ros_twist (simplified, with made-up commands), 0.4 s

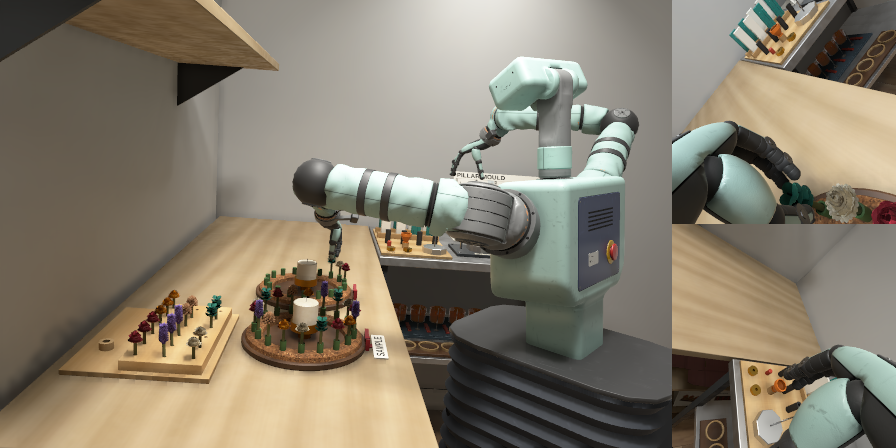R 457 -364 310, 0 0 -100, 100 0 0, 81, tips 13 -10 103, 18 89 104, 3 90 105. L 577 68 93, 0 -2 -100, -56 83 -1, 22, tips 13 -21 104, 20 -55 105, 6 -57 105. Base. Camera -383 1085 454, 67 -71 -20, -72 -69 7

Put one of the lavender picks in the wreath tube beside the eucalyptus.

right_twist: {linear: {x: 0.000, y: -0.001, z: 0.000}, angular: {x: 0.00, y: 0.00, z: 0.00}}
right_gripper: {position: 0.081}
right_thumb: {thumb_x: 0.000, thumb_y: 0.000, thumb_z: 0.000}
right_index: {index_x: 0.000, index_y: 0.000, index_z: 0.000}
right_middle: {middle_x: 0.000, middle_y: 0.000, middle_z: 0.000}
left_twist: {linear: {x: -0.028, y: 0.132, z: 0.072}, angular: {x: 0.01, y: 0.00, z: 0.25}}
left_gripper: {position: 0.029}
left_thumb: {thumb_x: 0.000, thumb_y: 0.000, thumb_z: 0.000}
left_index: {index_x: 0.000, index_y: 0.000, index_z: 0.000}
left_middle: {middle_x: -0.002, middle_y: 0.001, middle_z: 0.000}
cmd_vel: {linear: {x: 0.000, y: 0.000}, angular: {z: 0.000}}
